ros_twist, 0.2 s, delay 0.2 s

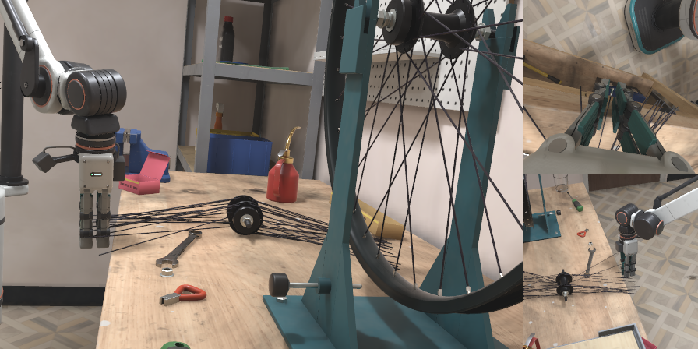R 569 -25 -3, -13 16 -98, -77 60 19, 13. Camera 1302 -673 275, -52 84 -15, 84 54 10

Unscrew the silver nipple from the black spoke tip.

twist: {linear: {x: 0.000, y: -0.002, z: -0.001}, angular: {x: 0.12, y: 0.17, z: 0.03}}
gripper: {position: 0.000}
